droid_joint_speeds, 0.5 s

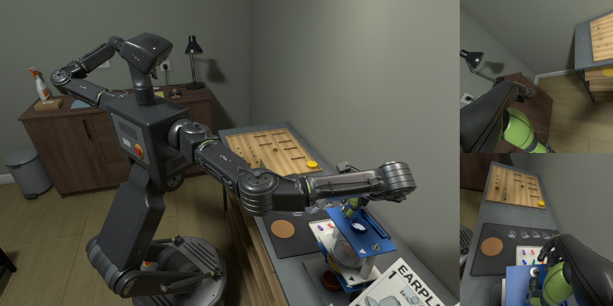R joints 82 107 -75 61 123 -98 -62, 201 -657 253, -18 19 -96, 90 43 -9, 18, tips 16 24 107, 17 69 107, 7 44 69, -10 41 61, -22 40 55. L joints 62 115 -35 112 109 -75 7, 312 482 386, 0 0 -100, -100 0 0, 96, tips 15 12 123, 21 -106 124, 4 -106 125, -13 -107 122, -28 -104 102. Torso joints 395. Base. Camera -415 -793 815, 61 57 -55, 67 -74 -3

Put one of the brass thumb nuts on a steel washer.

[-0.01, -0.01, 0.07, -0.01, -0.03, -0.05, 0.03, 0.85, 0.001, 0.002, 0.000, 0.000, -0.009, 0.002, -0.002, -0.002, 0.006, 0.000, 0.000, 0.004, -0.001, 0.001, 0.004, 0.00, 0.00, 0.00, 0.00, 0.00, 0.00, 0.00, 0.00, 0.000, 0.000, 0.000, 0.000, 0.000, 0.000, 0.000, 0.000, 0.000, 0.000, 0.000, 0.000, 0.000, 0.000, 0.000, 0.000, 0.000, 0.000, 0.000]
